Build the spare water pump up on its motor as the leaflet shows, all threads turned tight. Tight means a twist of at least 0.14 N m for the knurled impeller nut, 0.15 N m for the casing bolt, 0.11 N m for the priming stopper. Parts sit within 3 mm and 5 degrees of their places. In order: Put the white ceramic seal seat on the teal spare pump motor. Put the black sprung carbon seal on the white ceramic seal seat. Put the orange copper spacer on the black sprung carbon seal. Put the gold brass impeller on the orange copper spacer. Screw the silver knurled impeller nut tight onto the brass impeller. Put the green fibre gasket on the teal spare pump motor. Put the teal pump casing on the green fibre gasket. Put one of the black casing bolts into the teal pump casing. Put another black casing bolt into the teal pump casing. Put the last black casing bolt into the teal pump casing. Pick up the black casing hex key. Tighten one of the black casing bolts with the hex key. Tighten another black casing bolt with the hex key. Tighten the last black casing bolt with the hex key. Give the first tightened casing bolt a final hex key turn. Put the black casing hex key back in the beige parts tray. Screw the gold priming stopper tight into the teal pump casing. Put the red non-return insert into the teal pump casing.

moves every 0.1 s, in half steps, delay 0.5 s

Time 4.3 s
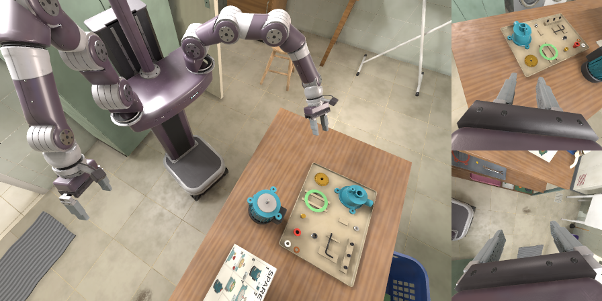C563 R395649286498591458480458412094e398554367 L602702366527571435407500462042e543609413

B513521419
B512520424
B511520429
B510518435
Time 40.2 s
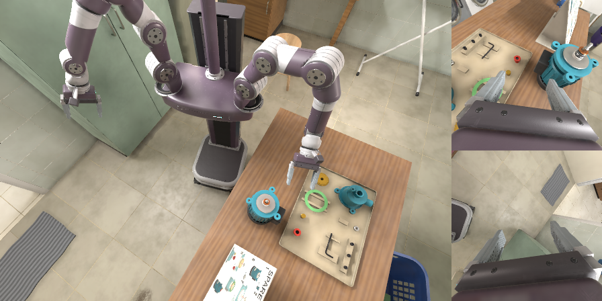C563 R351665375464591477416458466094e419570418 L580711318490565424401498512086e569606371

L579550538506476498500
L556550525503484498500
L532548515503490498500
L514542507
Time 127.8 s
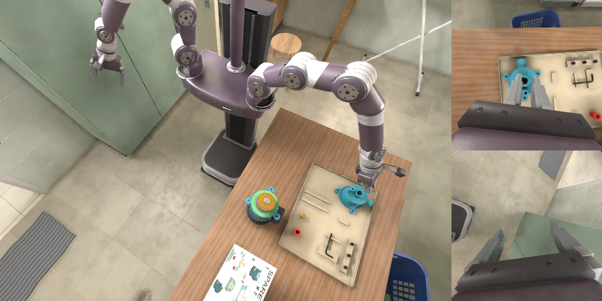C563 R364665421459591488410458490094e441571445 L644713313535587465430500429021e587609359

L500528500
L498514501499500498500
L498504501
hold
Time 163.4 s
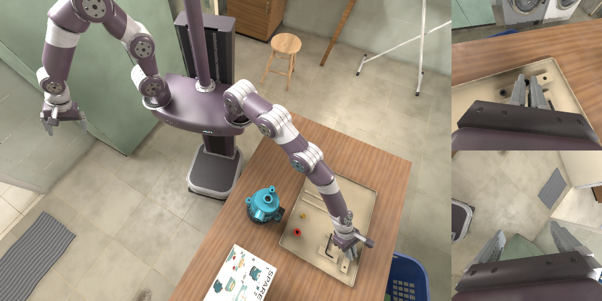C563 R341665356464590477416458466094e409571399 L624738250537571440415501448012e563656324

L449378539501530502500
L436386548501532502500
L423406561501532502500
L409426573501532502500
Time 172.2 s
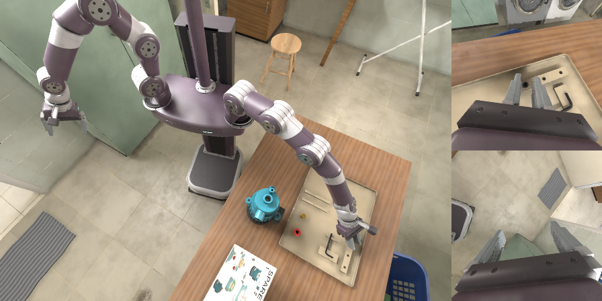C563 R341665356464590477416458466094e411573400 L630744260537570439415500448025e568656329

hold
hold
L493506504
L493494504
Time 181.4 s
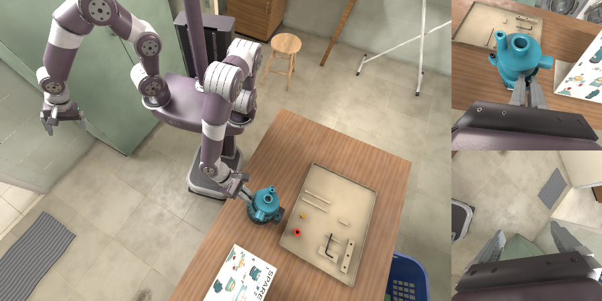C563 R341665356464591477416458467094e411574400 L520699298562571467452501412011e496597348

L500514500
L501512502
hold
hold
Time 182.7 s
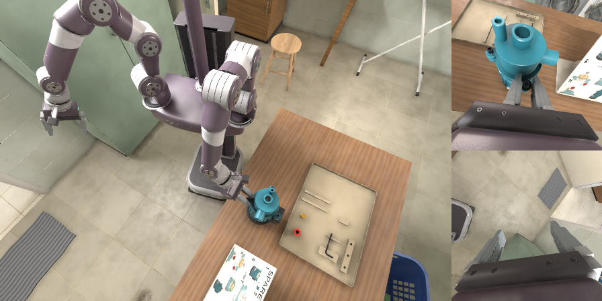C563 R341665356464591477416458467094e411574400 L520704298562571466452500412023e494600346

L481474503
L475464505
L473450506
Re500502500 L472430502499502503500e503450529
Re501502502 L490418482499512510500e522432533
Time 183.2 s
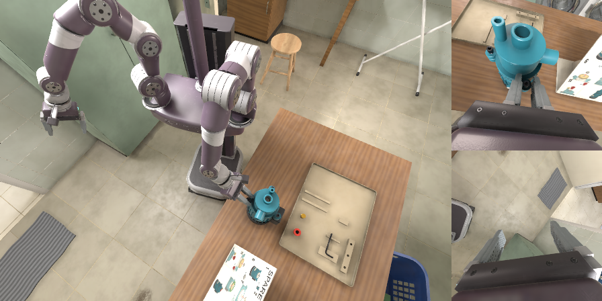C563 R341665356464591477416458467094e411574400 L519703298562571467452501412023e494600346

Re500502500 L528414455498528518500e551420536
Re501500502 L563418443498542523500e569420545
Re502500499 L581426455500550522500e569430552
Re500500500 L581440474504552517500e556448547
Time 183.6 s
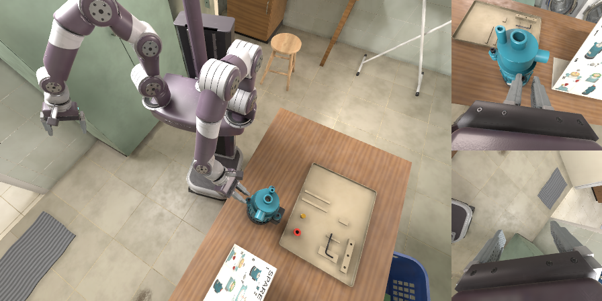C563 R341665356464590477416458467094e411574400 L513690298560571465450499413022e494592351

Re496494498 L571460491506546508500e540470534
Re496496498 L561474498505542504500e531478513
L556484501506536501500
L560492503506532498500
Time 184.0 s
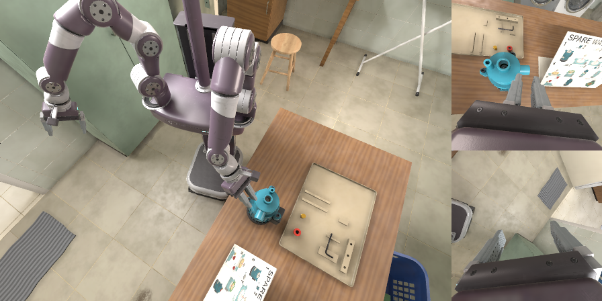C563 R341665356464591477416458467094e411575400 L525674288535580450427489432022e506576360

L561502505508528497500
L560506508511524498500
L566506511512524497500
L590512519516530494500
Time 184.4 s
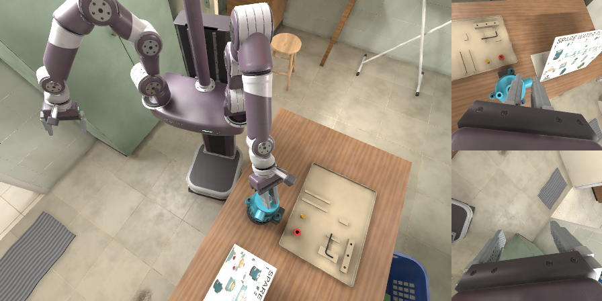C563 R341665357464591477416458467094e411574400 L536670288517583446412488453022e514570363

L613522525517532493500
L623532533520530494500
L623538536520526494500
L619542541519522492500
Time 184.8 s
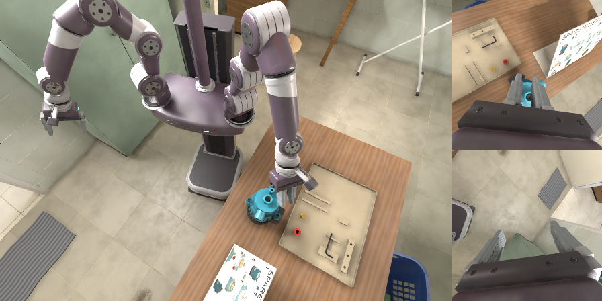C563 R341665356464591477416458467094e411574400 L549671289508586450405492471022e521570359

L615544546517520493500
L614548551517518493500
L610552552517516493500
L607558556517514493500
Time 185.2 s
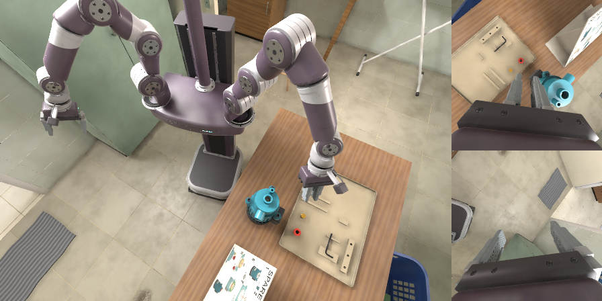C563 R341665356464591477416458467094e411574400 L573677296500592461400497492022e537576353

L601560560517512493500
L596566563516512494500
L591568567516512494500
L584572571516512494500
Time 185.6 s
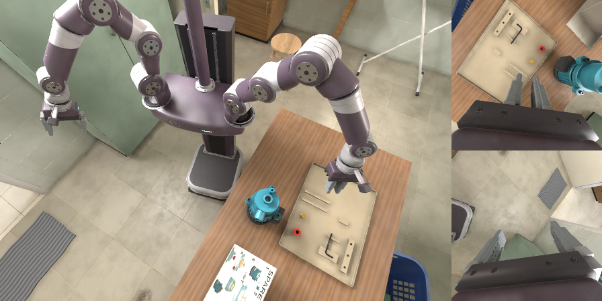C563 R341665356464591477416458467094e411574400 L600689308498597474400500507022e554586351

L576574574516510494500
L569576574516510494500
L558574572514510496500
L543564560512508497500
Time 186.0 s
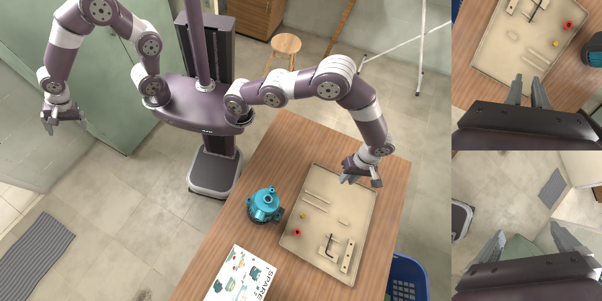C563 R341665356464591477416458467094e411574400 L619703322498599486401500516022e569601352

L528550546509504496500
L514526524
L503508505502502496500
hold
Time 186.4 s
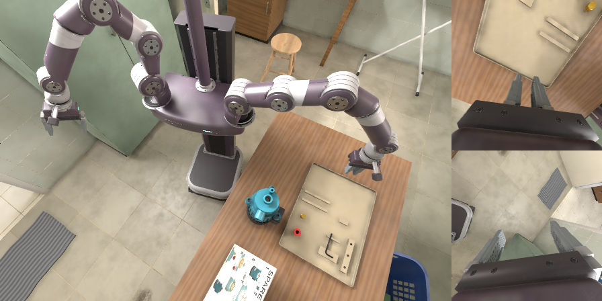C563 R341665356464590477416458467094e411574400 L632717336498600495403499523022e580617356

hold
hold
hold
L497498499
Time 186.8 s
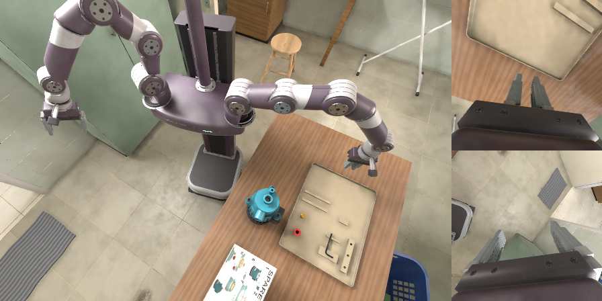C563 R341665356464590477416458467094e411574400 L636723343499600500403499525022e583623358

L496496498
hold
L497498499
hold
hold
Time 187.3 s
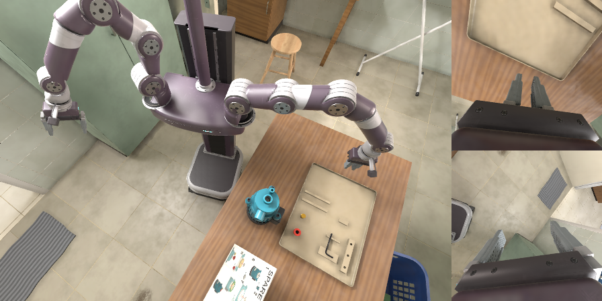C563 R341665356464590477416458467094e411574400 L635724342500600500403500525022e583623357

B505500495
B518501481
B534501466
B544501457
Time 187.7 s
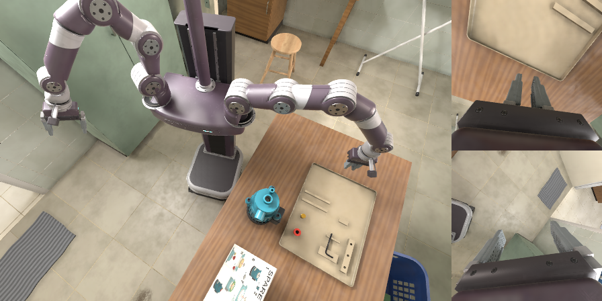C563 R341665356464590477416458467094e411574400 L635723342500600500403500525022e582623357

B543501457
B532501468
B517501483
B513504488
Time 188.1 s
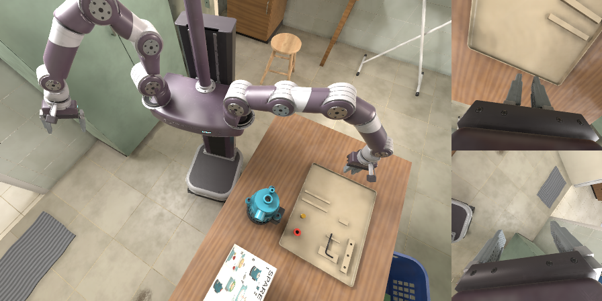C563 R337664357462590479414458472094e409574396 L629723323499600499405500531022e578623345

B521509480
B535513468
B541514463
B537513467
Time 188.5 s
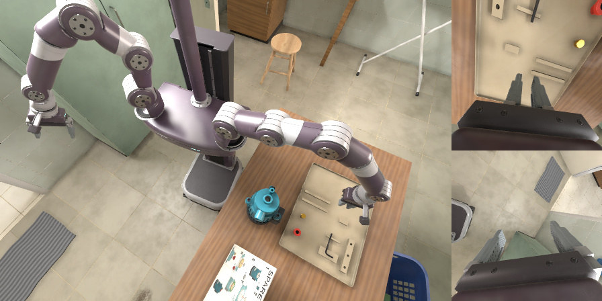C563 R329665354461591483412458479094e405574388 L618723298500600500408500539022e569623321

B524509479
hold
hold
hold
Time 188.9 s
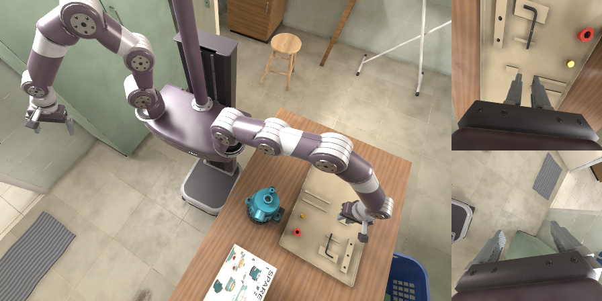C563 R327665353460590486410458486094e404574380 L611724274500600500411500546022e562623300

hold
hold
hold
hold
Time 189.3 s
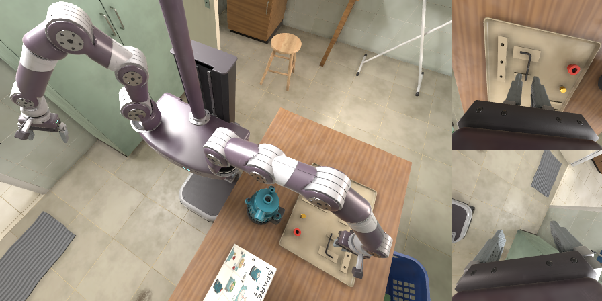C563 R326665352459590487410458490094e404574376 L606723263500600499413500549022e559622290

hold
hold
hold
Re507510503 L497522499
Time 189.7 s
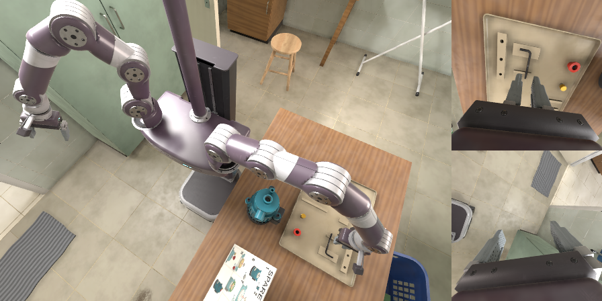C563 R325665351459590488410458489094e404574376 L606724261500600500413500549022e559623290

L496544501
L495554503
L497546502
L498540501
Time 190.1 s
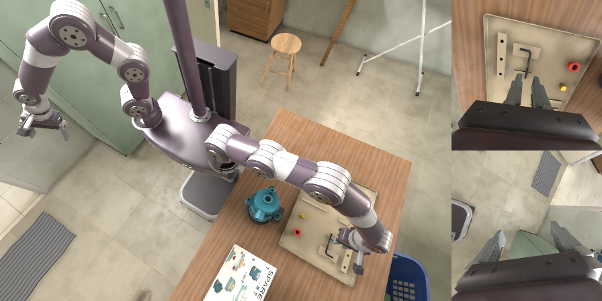C563 R325665351459590487410458489094e404574376 L606724262500600500413500549022e559623290

L498530501
L498516501
hold
hold
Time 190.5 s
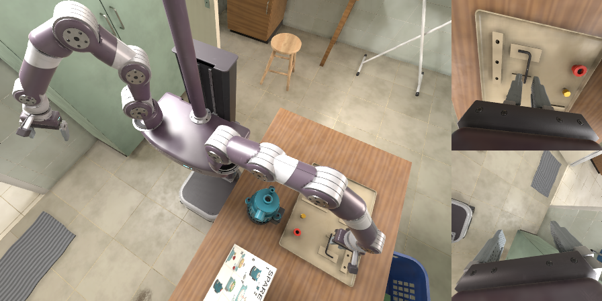C563 R326665351459590487410458489094e405575376 L606733262499600500413500549022e560630289

hold
hold
L496520501
L496542501501498497500
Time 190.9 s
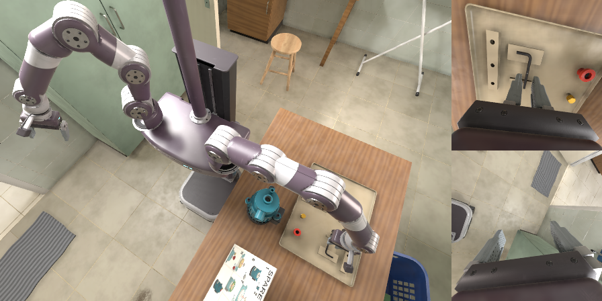C563 R325665351459590487410458489094e405575376 L605738262500600500413500549022e561634289

L496546501
L497534499
L497524499
L498518501
hold
L498502501
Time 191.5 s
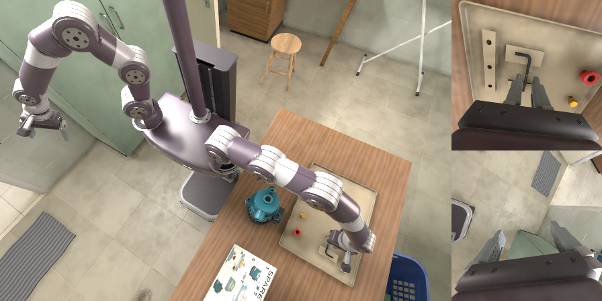C563 R326665351459590487410458489094e405575376 L605745262500600500412500548022e561639288

hold
hold
R498500501500500500460 L498498501500500500478
R498500501500500500460
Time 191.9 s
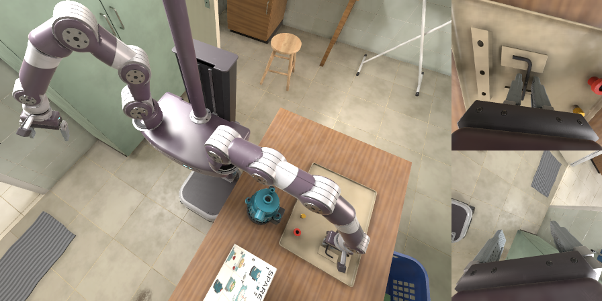C563 R325665351459590487410458489094e405575376 L605749262501600500412500548022e561643288

R498500501500500500460
R498500501500500500476
hold
hold
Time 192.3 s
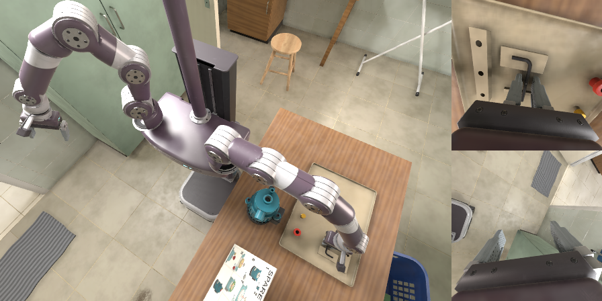C563 R325665351459590487410458489094e405575376 L605749262501600500412501548021e561643288

hold
hold
hold
hold
hold
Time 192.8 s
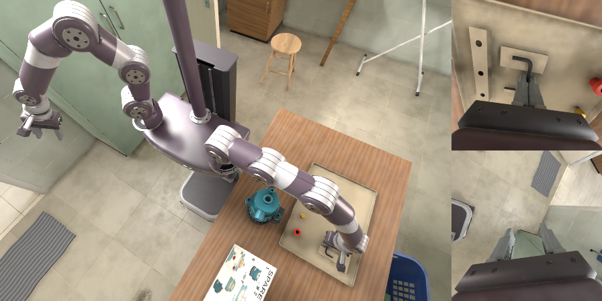C563 R326665351459590488410458489054e405575376 L605749262501600500412501548006e561643288

hold
L498496501
L498484501
L498472501
L498456501
L496446501
L486426500498506504500
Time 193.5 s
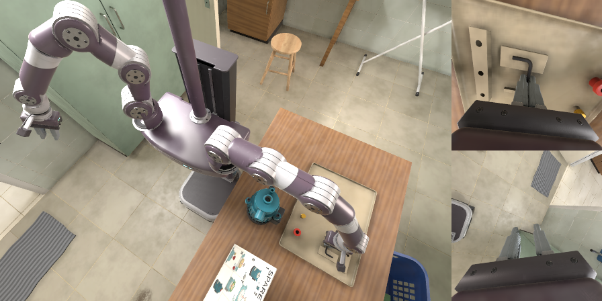C563 R326665351459590488410458489030e405575376 L605749262501600500412500548006e561643288

L469410501494512506500
L454394500491518508500
L440382500489522512500
L434376499487524513500
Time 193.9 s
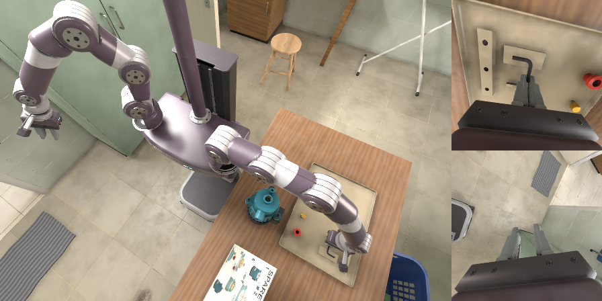C563 R326665351459590488410458489030e405575376 L605741262501600500412501548006e560635288

L431380501487526516500
L423384501485530517500
L413390500483532518500
L398402499482532517500
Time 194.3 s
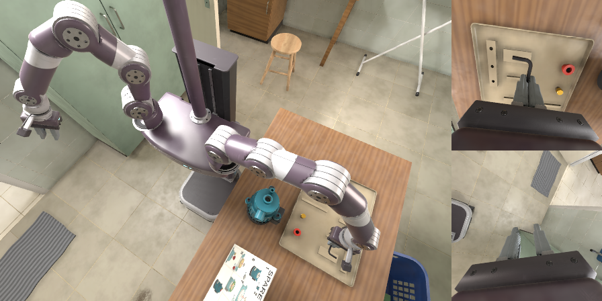C563 R325665351459590488410458489030e405575376 L595717262495600493420500560006e555615292

R498502497500496500500 L386416499484532516500
R507504471497480507500 L376430502485530517500
R520506443495460513500 L371444502485530517500
R531506421492444517500 L364458502484528516500
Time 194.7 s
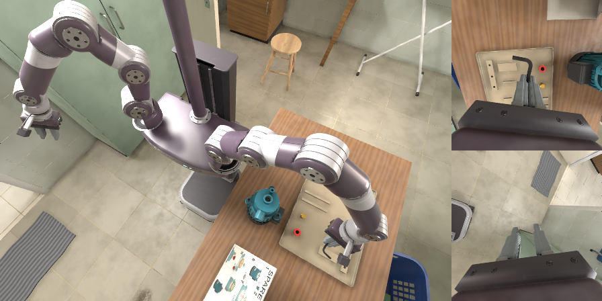C563 R326665351459590488410458489030e405575376 L579694262483597484434501575006e545595298

R537506415492438520500 L364468502486526514500
R540506416492438520500 L368478504487524513500
R540504423492440520500 L375486504489522512500
R542502423492440520500 L374490503489522512500
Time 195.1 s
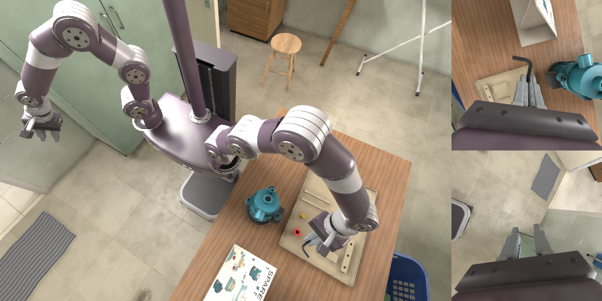C563 R328666343457587478416452474030e406575376 L553681261470593478451505587006e531582304

R547502423490436521500 L367494503487524513500
R551504422490432521500 L360496503486524514500
R553504425490432521500 L358496504486524514500
R557504428490434521500e475508481 L359494506486526514500
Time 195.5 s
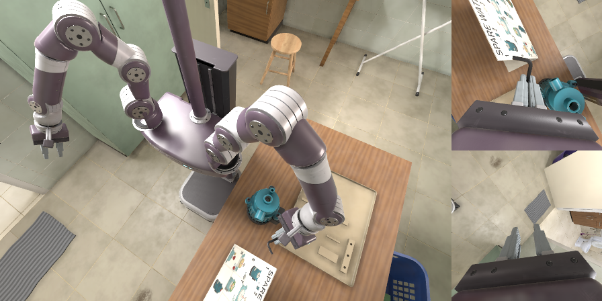C563 R337668327460580456442441445030e406574375 L527677262459588476466510593006e518575308

R561506430490434521500e467502472 L362494506486526514500e460502508
R565506432491434523500e460500466 L362496506487524513500e460506505
R567508438491434523500e460500462 L361498504487522513500e458506499
R569506441490432521500e463504460 L361500504487522513500e461506485
